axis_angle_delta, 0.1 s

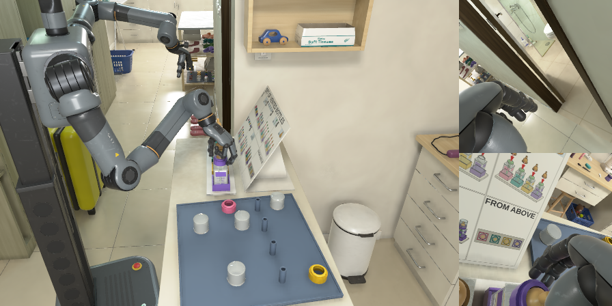R 502 -162 979, -10 10 -99, 70 -70 -14, 56, tips 17 10 124, 27 83 125, 6 83 125, -13 40 66. L 518 425 1118, 0 0 -100, -64 -77 0, 96, tips 17 13 122, 29 -106 123, 6 -107 125, -18 -107 121. Camera 168 -1184 1627, 29 81 -51, 94 -34 0

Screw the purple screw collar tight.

right position: -0.2 0.0 0.0; rotation: -0.09 -0.16 0.98 24.2; gripper: 5.7; thumb: 0.1 0.0 0.0; index: 0.0 0.0 0.0; middle: 0.0 0.0 0.0; ring: 0.0 0.0 0.0
left position: 0.0 -0.1 0.0
